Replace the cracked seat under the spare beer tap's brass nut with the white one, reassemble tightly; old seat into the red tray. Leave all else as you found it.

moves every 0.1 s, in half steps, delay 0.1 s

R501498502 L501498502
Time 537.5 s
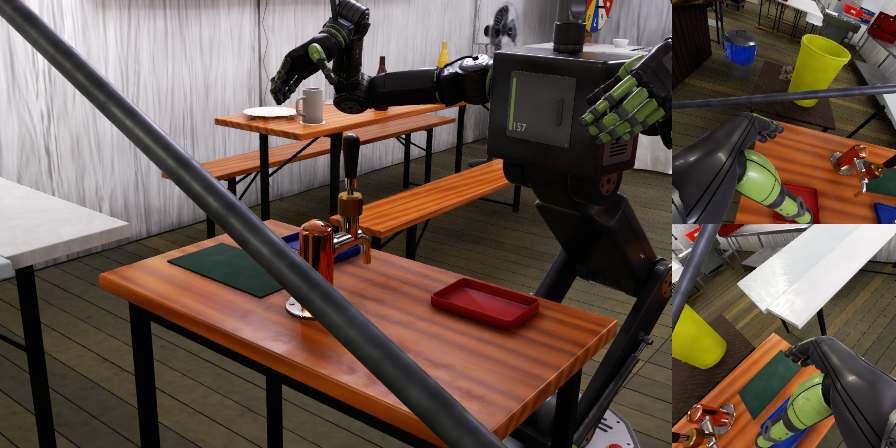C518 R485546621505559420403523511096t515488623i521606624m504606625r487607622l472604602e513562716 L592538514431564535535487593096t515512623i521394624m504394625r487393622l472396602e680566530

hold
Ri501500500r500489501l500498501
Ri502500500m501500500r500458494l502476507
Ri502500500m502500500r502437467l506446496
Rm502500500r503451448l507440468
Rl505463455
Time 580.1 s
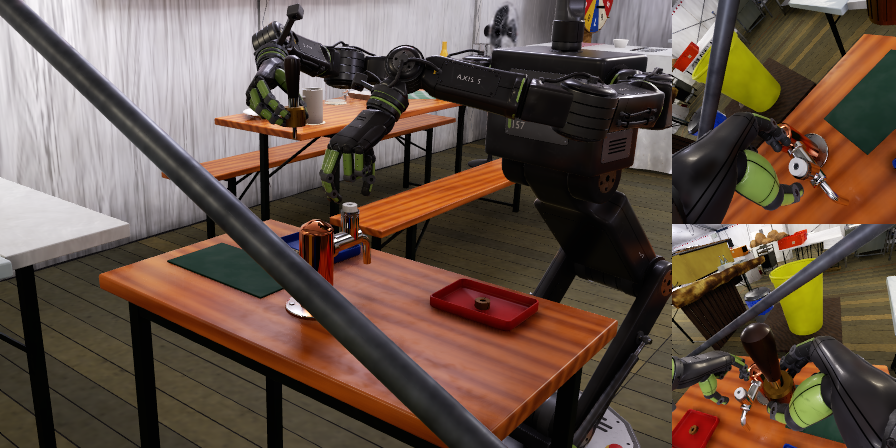C518 R481554581557564448433500426034t515522624i524570625m506571625r490543556l478542551e507544689 L507577549500600498581501559050t515486625i524421625m506421626r490460566l479461559e601544545

L544476461524494521500e563512452
R511500491 L549488458526494522500e571522452
R523510475 L549492458526494522500e576526456
R537522456501500502500i499491499m500489496 L549492458526496522500
R550532439 L548490456527496523500
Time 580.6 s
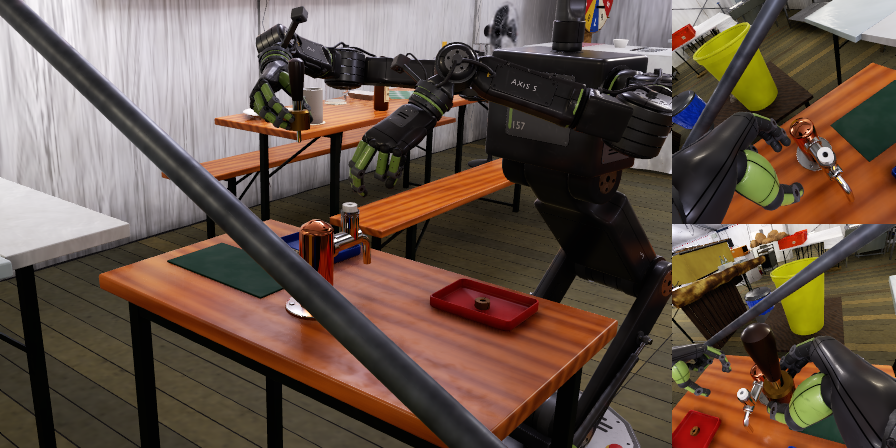C518 R484556578557564448433500426034t515522624i524570625m506571625r490543556l478542551e507544688 L518572539481596519577503563050t515486625i524421625m506421626r490460566l479461559e618547533

R560536428504500502500 L548492456527494523500
R561534426 L549492458526494522500
R562536427502500503500 L549492460525496523500
R560538428 L549492460525496523500
R553532437501500502500 L547494461526494522500
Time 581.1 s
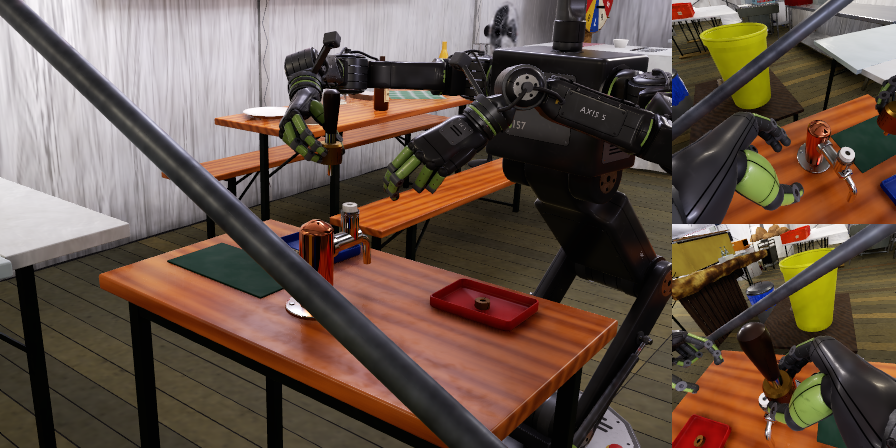C518 R498566560555567450433500426034t515522624i524571626m506571625r490543556l478542551e509546676 L528570529462584539574502567050t515486625i524421625m506421626r490460566l479461559e638556526

R541526451e512498454 L545494462526494522500
R526514469501500502500 L539494468523496519500
R510502490 L531494478517496513500
L518496487509498508500
hold
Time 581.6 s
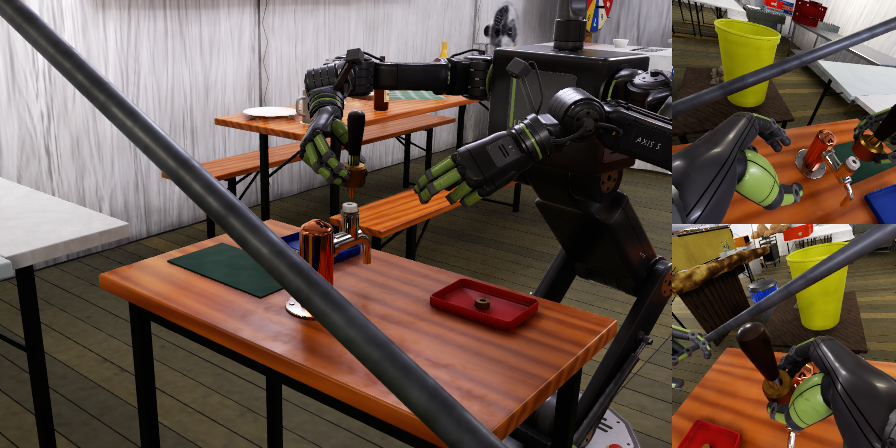C518 R507572548555568451433500425034t515522624i524571626m506571625r490543556l478542551e511545666 L539568519446565554571500571050t515486625i524421625m506421626r490460566l479461559e654562525

hold
hold
hold
hold
hold
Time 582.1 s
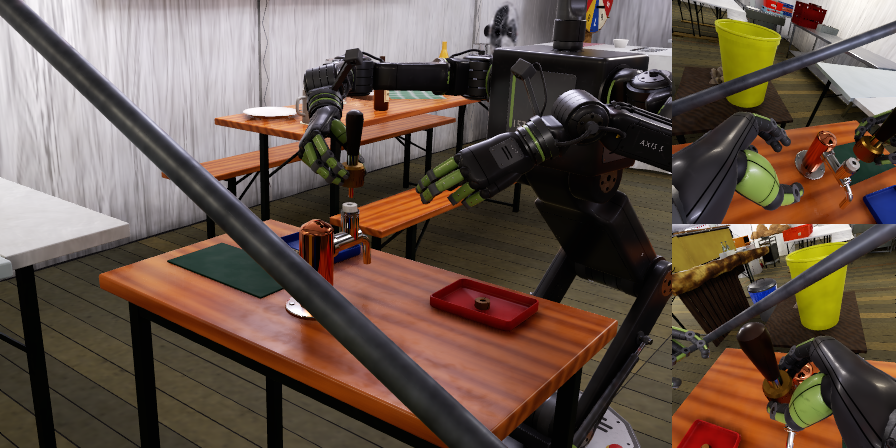C518 R507572548555568451433500426034t515522624i524571626m506571625r490543556l478542551e511545666 L539568519446564554571500571050t515486625i524421625m506421626r490460566l479461559e655562525

R501496506 L500496507
hold
R499496505
hold
hold
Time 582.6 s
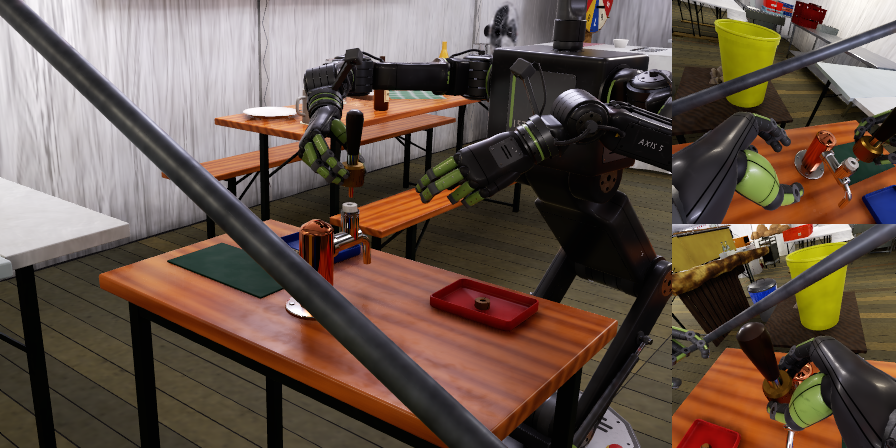C518 R507572548555568451433500426034t515522624i524571626m506571625r490543556l478542551e511545666 L539568519446564554571500571050t515486625i524421625m506421626r490460566l479461559e655562525

hold
R503506501
R503516501
R504520502
R502514503
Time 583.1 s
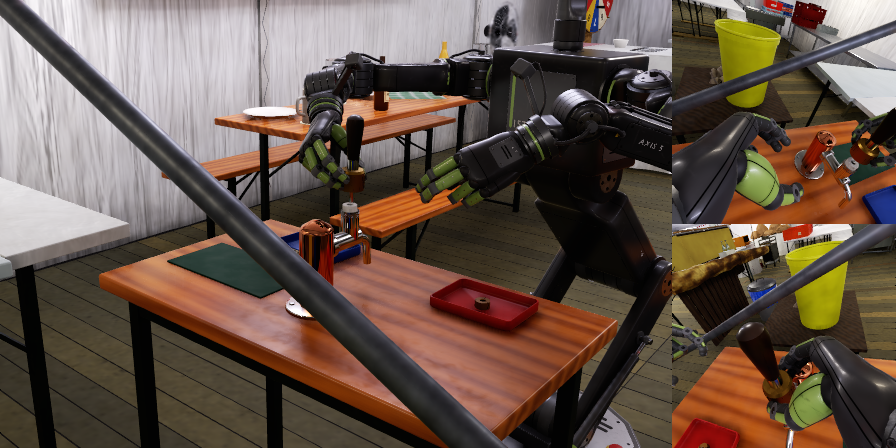C518 R507575548555568451433500426034t515522624i524571626m506571625r490543556l478542551e511547666 L539568519446564554571500571050t515486625i524421625m506421626r490460566l479461559e655562525

R500506504
hold
hold
hold
hold
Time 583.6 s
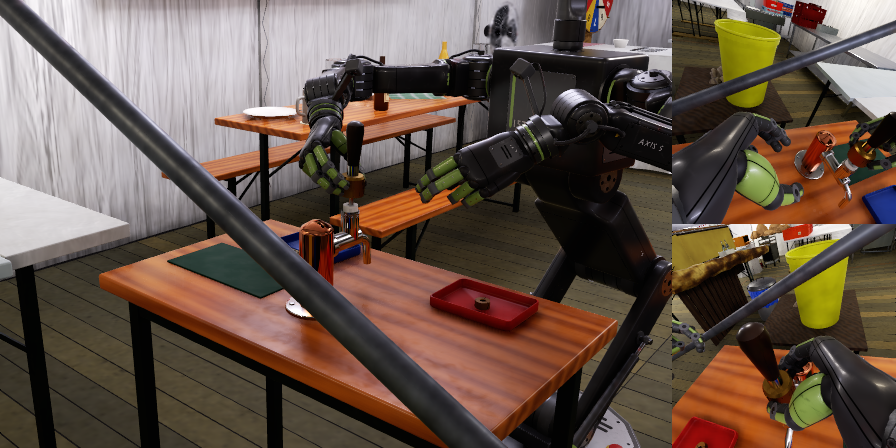C518 R507577548555568451433500426034t515522624i524571626m506571625r490543556l478542551e511548666 L539568519446564554571500571050t515486625i524421625m506421626r490460566l479461559e655562525

R499508503498502497500
R497518506495502496500
R495526507495500496500
R497524506495500496500
R500522504
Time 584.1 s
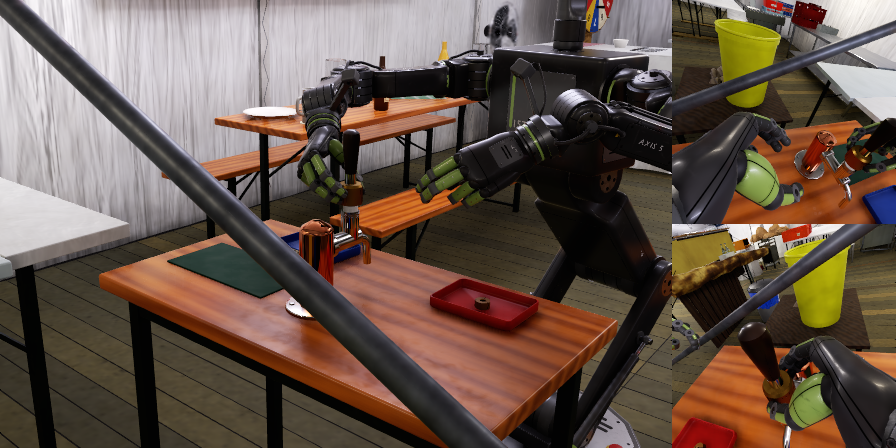C518 R506581549556565449433500426034t515522624i524571626m506571625r490543556l478542551e511551667 L539568519446564554571500571050t515486625i524421625m506421626r490460566l479461559e655562525

R502516503
R502508503500504500500
R502502503500510500500
R502500503500522500500
R503502505500530500500
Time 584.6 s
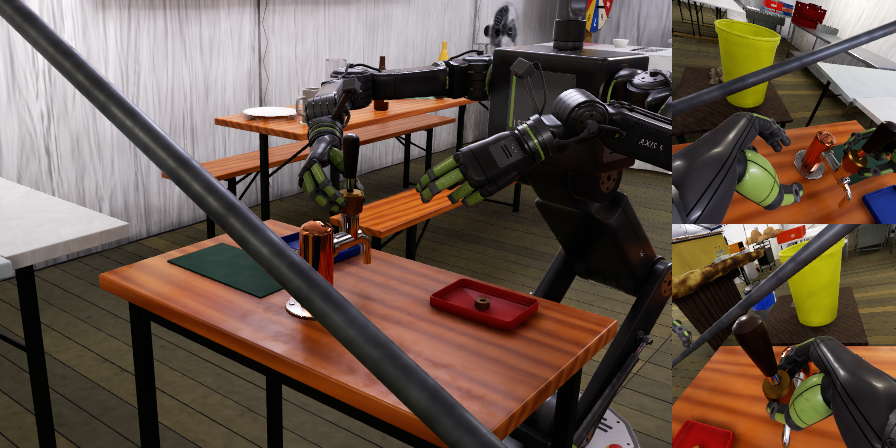C518 R507584549555564447430500428034t515522625i524570626m506571625r490543556l478542551e510553668 L539568519446564554571500571050t515486625i524421625m506421626r490460566l479461559e655562525

R506502506500532500500e498470508
R506502506502534499500
R506502506501534497500
R506500506500534500500
R505500504500524500500
